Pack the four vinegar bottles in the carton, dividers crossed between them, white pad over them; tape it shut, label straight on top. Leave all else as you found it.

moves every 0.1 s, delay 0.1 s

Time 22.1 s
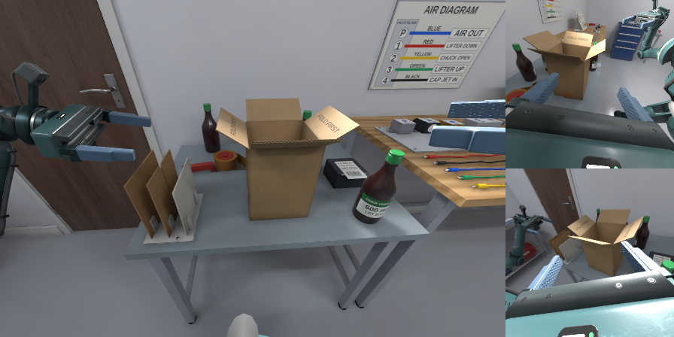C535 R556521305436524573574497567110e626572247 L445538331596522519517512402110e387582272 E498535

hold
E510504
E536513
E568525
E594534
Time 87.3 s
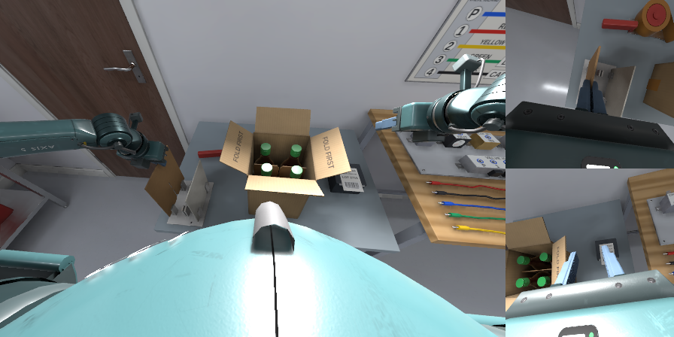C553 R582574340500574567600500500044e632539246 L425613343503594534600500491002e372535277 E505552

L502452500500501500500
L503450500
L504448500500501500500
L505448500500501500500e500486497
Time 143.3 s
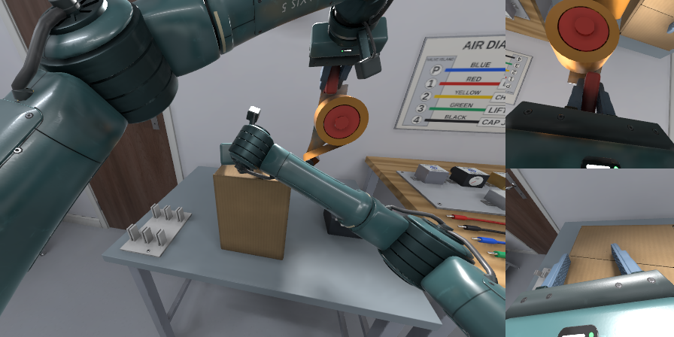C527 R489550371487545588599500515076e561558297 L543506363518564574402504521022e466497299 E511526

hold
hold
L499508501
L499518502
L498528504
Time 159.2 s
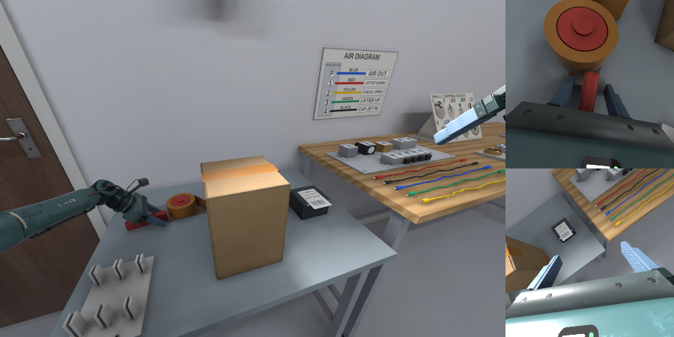C527 R594524325508574566599500488110e627535247 L416620382556577531549500413055e384559292 E511526

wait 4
R497506505500500505460 L498490498
R494513511501501510460 L495479496
R491520517501502516460 L493469496
R487525522502502520460 L493464496
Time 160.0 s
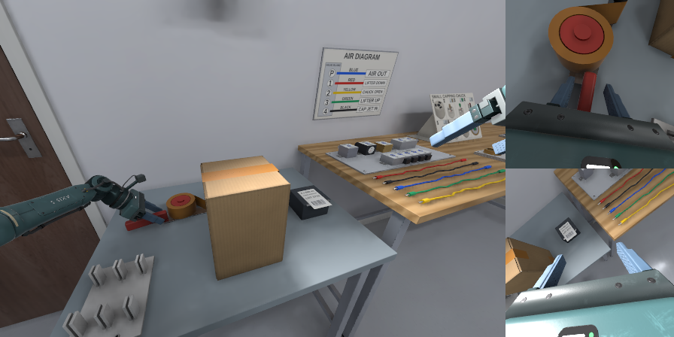C527 R591529329499574567598513487086e628538247 L414612381556577531549500413055e381556290 E511526

R486527524502502522460 L493457496
R487527524502502522460 L494452496
R487526524502502522460 L494450496
R487526525502502522463 L496452497
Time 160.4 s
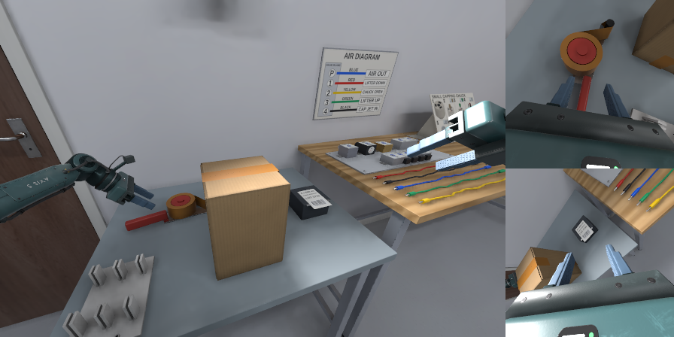C527 R585541340477569569588545485050e628546247 L411593379556577531549500413055e379550287 E511526

R487527525502502522500 L497461498
R487527524502502522500 L498473499
R487526524502502522500 L499486500
R488525525502502522500
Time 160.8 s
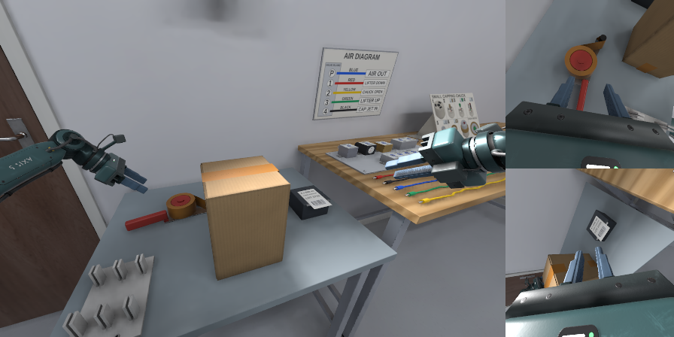C527 R579553350458556572568572484022e627555247 L410580379556577531548500413055e378547287 E511526

R488525525502502522500
R488526524502502522500
R489526524503502522500
R489527524503502522500
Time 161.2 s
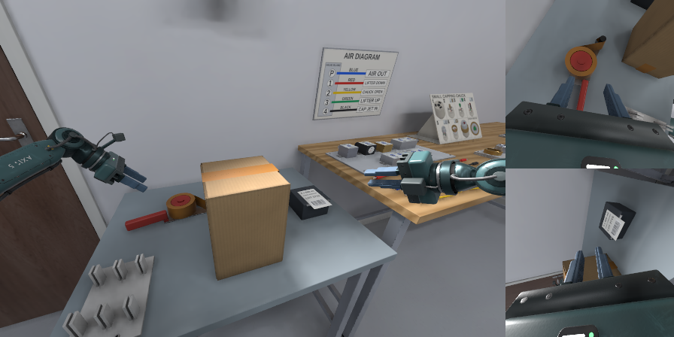C527 R574564361444537574540590485022e624566250 L410580379556577531548500413055e379547287 E511526

R490532523502502521500
R491538521501502519500
R494544515501502513500
R497546509501501507500
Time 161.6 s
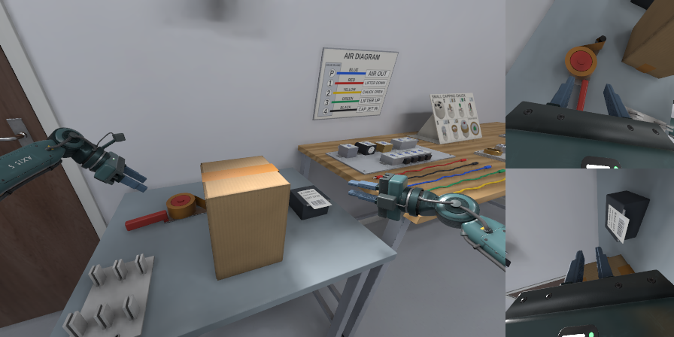C527 R569579370438519576514598486022e616581254 L410580379556577531548500413055e379547287 E511526

R499538503500501503500
R499526500
R501515500
R502507500
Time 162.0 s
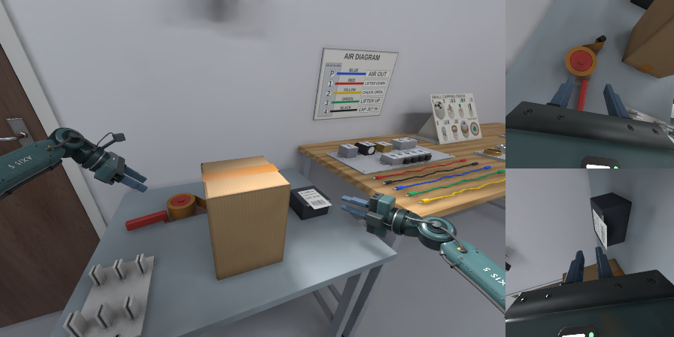C527 R569591371438518577512598486022e612587253 L410580379556577531548500413055e379547287 E511526

hold
hold
R499507503
R495515506
R492521507
